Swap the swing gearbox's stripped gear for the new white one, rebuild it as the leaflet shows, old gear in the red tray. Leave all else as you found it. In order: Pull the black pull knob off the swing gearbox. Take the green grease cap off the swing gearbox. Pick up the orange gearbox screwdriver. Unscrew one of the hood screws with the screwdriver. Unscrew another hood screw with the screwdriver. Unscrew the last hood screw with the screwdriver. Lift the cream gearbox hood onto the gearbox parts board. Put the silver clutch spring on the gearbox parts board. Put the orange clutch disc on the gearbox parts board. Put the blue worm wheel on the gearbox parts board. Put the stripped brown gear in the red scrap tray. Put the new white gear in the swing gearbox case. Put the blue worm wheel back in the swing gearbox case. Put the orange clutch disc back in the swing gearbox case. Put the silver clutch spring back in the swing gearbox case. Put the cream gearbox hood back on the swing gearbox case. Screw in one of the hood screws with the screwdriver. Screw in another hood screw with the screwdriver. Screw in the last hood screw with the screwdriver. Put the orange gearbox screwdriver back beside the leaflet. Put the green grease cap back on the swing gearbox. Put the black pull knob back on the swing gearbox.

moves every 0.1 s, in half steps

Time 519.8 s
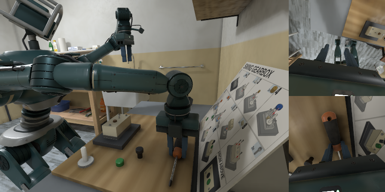C515 R519578341501600505592501461026e444513337 L478511445500600500463500407050e455481512

R500498500
R500480500
R498460500502500498500
R492438505510500495500
R483424511521500492500
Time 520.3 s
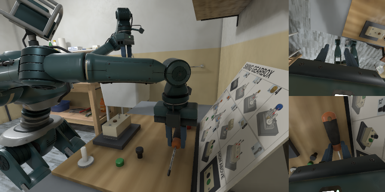C515 R518568342504599511592500461026e442508333 L478511445500600500463500407050e455481512

R475426516527500490500
R470436520531500489500
R470442522533500489500e451476438
R470444520535500487500
R466452521535500487500
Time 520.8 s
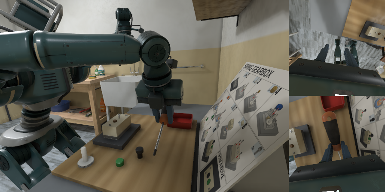C515 R510551347516591539592500461026e429501315 L478511445500600500463500407050e455481512

R462460523533500487500 L498498496
R458468523533500489500 L496496480
R456476524533498489500 L494490457
R454480524533498487500 L490484431e513474441
R452480522535500487500 L486478408500502500500e513466421
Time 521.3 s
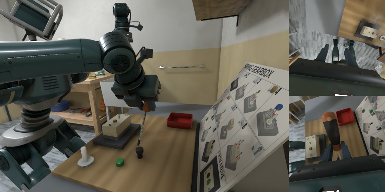C515 R498543354526571565592500462026e413505300 L476509434500600500463500407050e457478505

R452478522535500487500 L485476398e512468411
R452478522533500487500 L485476396e508472404
R452478524533500487500 L485480396e502478402
R452478522533498487500 L483484394e496482401
R452478520533498487500 L483488396e490486401
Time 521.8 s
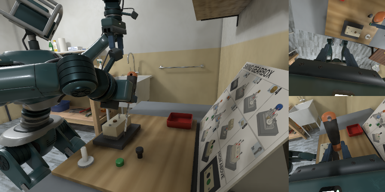C515 R485537360534544583593500462026e397514292 L472503405500600501463500407050e458470478

R452478522533500487500 L485490396e483492398
R452478520533500489500 L485494396e477498396
R450476520533498489500 L483496394e471504391
R450476520533498487500 L485498394e463510389
R454478516531500487500 L486500400e453516390
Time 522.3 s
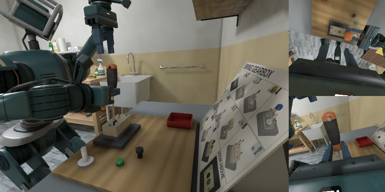C515 R471530366537512592593501462026e383520288 L467501376500600501463500407050e451470447

R465484513525500490500 L488502425e455518412
R475488508517500493500 L494502457
R487494507 L501500486
hold
hold
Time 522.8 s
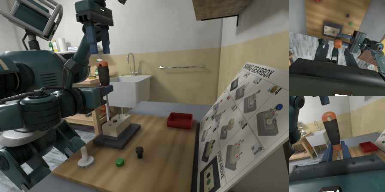C515 R467528368538501593593501462026e378522288 L466502368500600500463500407050e444473434

L500500500
L500502500
L502514496
L504528494
L504548494500500498500
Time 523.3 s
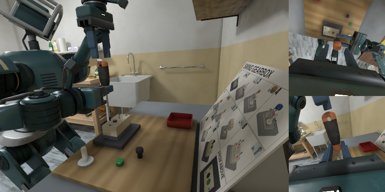C515 R467528368538501593593501462026e378522288 L466506367500600500463500407050e445475435

L504562496
L502568498e528516522
L502566500e524514520
R500500500502500500500 L500552500
L500536498
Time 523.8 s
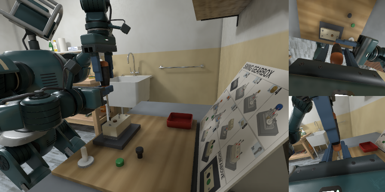C515 R467528368538500593593501462026e378522288 L467523366501600500463501407050e452479439

L500518500
hold
hold
L500500500
L500500500498500500460
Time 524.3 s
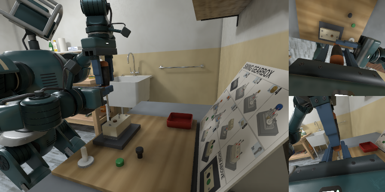C515 R467528368538500593593501462026e378522288 L467524366501600500463500407050e453480440

L500500500498500500460
L500500500500502500460
L500500500502502500460
hold
hold
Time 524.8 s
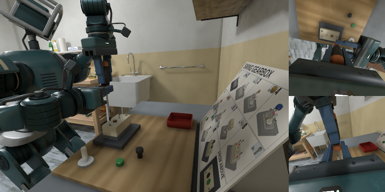C515 R467528368538500593593501462026e378522288 L467524366501600500462500408029e453480440

hold
hold
R500500500498500500520
hold
hold
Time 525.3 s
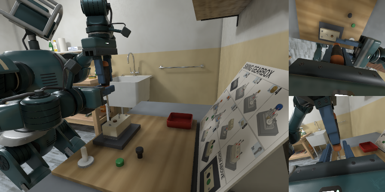C515 R467528368538501593593501462042e378522288 L467524366501600500462500408029e453480440

hold
hold
hold
R495500490
R490500475
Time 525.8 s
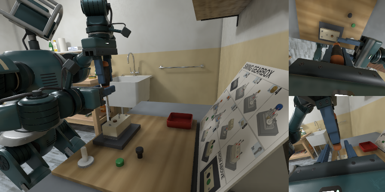C515 R466528366538501593593501462046e377522288 L467524366501600500462500408029e453480440

R484500454
R476502434
R475508420 L498502498500512500500
R477514414 L498506498500536502500
R484514424502500500500 L498508498500548502500
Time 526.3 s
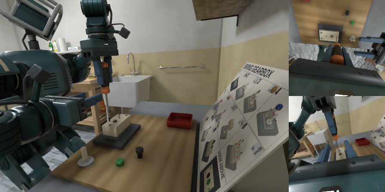C515 R460530346538501592592501462046e367519288 L467525366500600500446500416029e454481439

R490510447 L498504498500540502500
R495506469 L498502500500526500500e498498498
R497504486 L498500500
L500498500500502500500
hold
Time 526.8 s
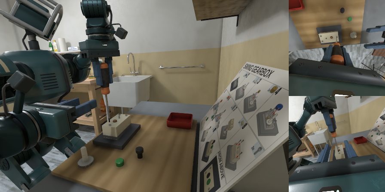C515 R459531340538500593593501462046e365519288 L466526366500600500433500425029e454482439

L500500500
hold
hold
L498502498498500498500
L498504498
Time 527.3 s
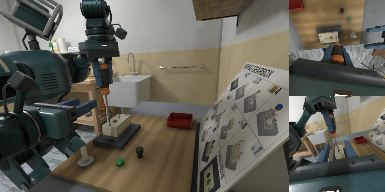C515 R459531340538500593593501462046e365519288 L466526366501600499433500426029e454482439

L498506500498500498500
L498508500
L500510500
L500514500
L500512500
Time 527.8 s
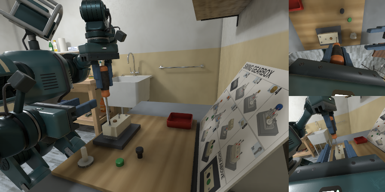C515 R459531341538500593593501462046e365519288 L466528366502600498433500425029e455482440

hold
hold
L500510498502454502500
L502510498502406500500e488490495
L500508500500390500500e488484497
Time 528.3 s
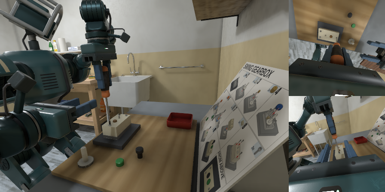C515 R459531341538500593593501462046e365519288 L466528366502600500473500404029e454481440

L500508500500390500500e490486499
L500508500500390500500e488486497
L498508500500390500500e488486495
L498508500500390500500e488488495
L498508500500390500500e488488495
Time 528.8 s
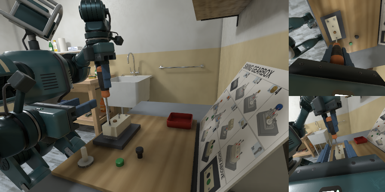C515 R459531341538500593593501462046e365519288 L466528366502600502569500428029e451477439

L498508500500390500500e488490495
L498508500500390500500e489490493
L498508498500390500500e492496495
L498506498500390500500e498500496
L498508498500390500500e506508501
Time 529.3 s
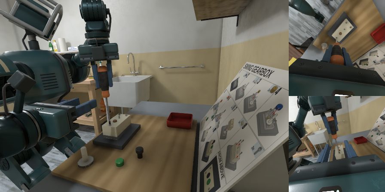C515 R459531340538500593593501462046e365519288 L466528366500600503597499524029e448475437

L498508498500390500500
L498508498500390500500e504504502
L498508498500390500500e504502502
L498508498500390500500e506504504
L500508498500390500500e504502504
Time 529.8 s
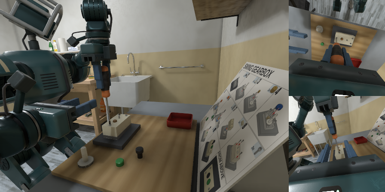C515 R459531340538500593593501462046e365519288 L465528366498600502529499596029e449476438

L500508498500388500500e506504504
L500508498500388500500e504500504
L500508498500390500500e506502504
L500508498500390500500e504500504
L500508498500390500500e504502502
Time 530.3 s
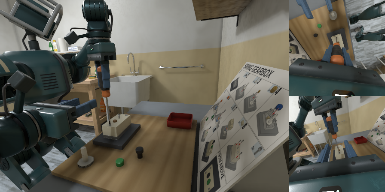C515 R459531340538500593593501462046e365519288 L465528366498600499431499572029e449475439

L500506498500398500500e500498502
L500506498500436500500
hold
hold
hold
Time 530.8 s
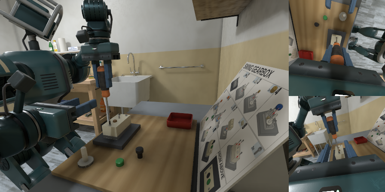C515 R459531340538500593593501462046e365519288 L466528365499600499409499541029e449475439

L500500500500526500500
L498492500502556500500
L500488500502582500500
L500492502500602500500e508512497
L500496502500610502500e508512499
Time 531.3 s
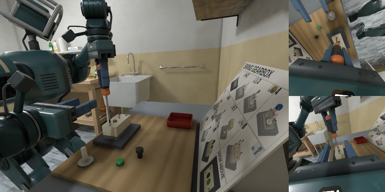C515 R459531340538500593593501462046e365519288 L465526366498600500457499590029e451477439

L500498502500610502500
L498500502500610500500
L500500502500608500500e506510499
L502500502500610500500
L502500502500610500500
